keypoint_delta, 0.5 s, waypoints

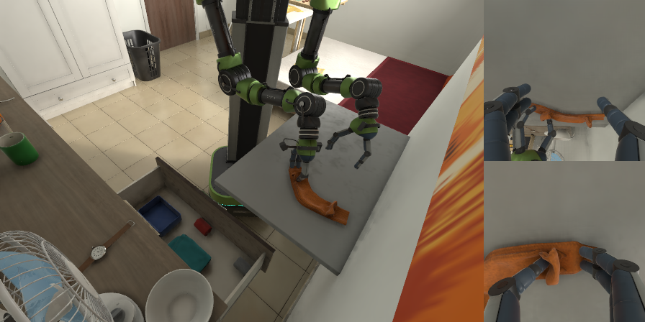R 238 618 541, 0 100 -1, -5 1 100, 44, tips 0 -31 145, 12 30 146, -12 30 147. L 407 583 598, -38 86 -33, 65 0 -76, 100, tips 0 59 146, 12 -58 147, -12 -58 147. Base. Camera 1487, 5 73 68, 100 -7 0

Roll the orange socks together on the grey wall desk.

R500503492499500518501499486t500508500i500493500m500490500 L500500500504501496498500503t500500500i500500500m500500500 B500500500
